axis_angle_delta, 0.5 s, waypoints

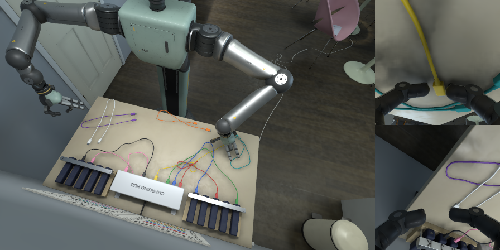R 466 -435 139, 19 16 -97, -65 76 0, 26, tips 0 -23 129, 23 101 130, 0 21 130, -23 103 129. L 316 494 4, -11 38 -92, -91 -42 -6, 19, tips 0 19 129, 23 -101 130, 0 -17 130, -23 -99 133. Base. Camera 768 305 966, -46 -8 -89, -26 96 5

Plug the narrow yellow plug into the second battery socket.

right position: 0.0 0.0 0.0; rotation: -0.78 0.24 -0.58 0.3; gripper: 2.6; thumb: 0.0 0.0 0.0; index: 0.0 0.2 -0.1; middle: 0.0 0.0 0.0; ring: 0.0 0.0 0.0
left position: 0.0 0.0 0.0; rotation: -0.20 0.28 0.94 0.9; gripper: 0.0; thumb: 0.0 -0.6 -0.1; index: 0.0 -0.2 -0.2; middle: 0.0 0.9 0.0; ring: 0.0 -0.4 -0.4
base: 0.0 0.0 0.0
